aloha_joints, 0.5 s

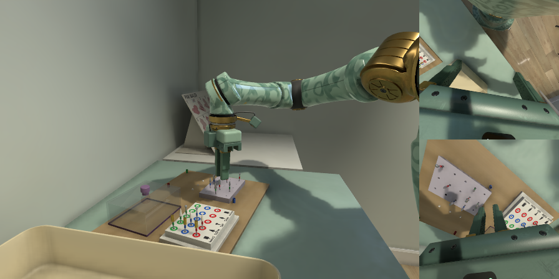R joints -35 72 47 120 118 -116 56, 334 -490 94, 1 0 -100, 0 100 0, 17. L joints 134 13 -81 119 -89 107 -106, 285 1 319, 0 0 -100, 0 100 0, 110. Torso joints 252. Base. Camera 611 65 335, -39 -89 -24, -92 40 0
[2.334, 0.225, -1.413, 2.074, -1.545, 1.864, -1.851, 1.00, -0.617, 1.254, 0.819, 2.101, 2.051, -2.027, 0.970, 0.16, 0.252, 0.000, 0.000, 0.000]

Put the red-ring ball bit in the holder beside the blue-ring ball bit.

[2.335, 0.225, -1.413, 2.074, -1.546, 1.864, -1.851, 1.00, -0.712, 0.946, 1.081, 2.070, 2.090, -2.265, 0.756, 0.16, 0.252, 0.000, 0.000, 0.000]
